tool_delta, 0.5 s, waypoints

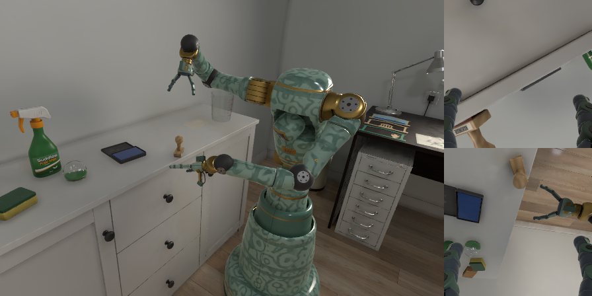R -133 262 1021, -13 92 -38, 95 0 -32, 83, tips 0 -50 96, 0 49 97. L -115 505 870, -87 36 35, -49 -53 -69, 83, tips 0 50 96, 0 -49 97. Camera 730, 3 43 90, 100 -6 0

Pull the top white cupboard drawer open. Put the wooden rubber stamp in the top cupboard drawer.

R549501609500500500500 L591437543
